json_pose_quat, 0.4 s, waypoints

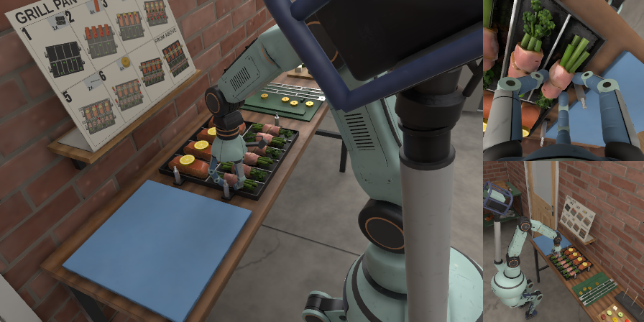R 382 -114 34, 3 7 -100, 9 99 7, 39, tips 0 -34 147, 20 12 147, -22 13 147. Base. Camera 24 550 692, 34 -71 -62, -93 -36 -10
{"arm": {"position": [0.382, -0.114, 0.034], "rotation": [0.011, 0.046, 0.998, 0.037], "gripper": 0.039, "thumb": [0.000, -0.034, 0.147], "index": [0.020, 0.012, 0.147], "middle": [-0.022, 0.013, 0.147]}, "base": [0.000, 0.000, 0.000]}

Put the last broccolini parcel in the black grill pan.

{"arm": {"gripper": 0.042, "thumb": [0.000, -0.036, 0.146], "index": [0.023, 0.014, 0.147], "middle": [-0.023, 0.013, 0.147]}}
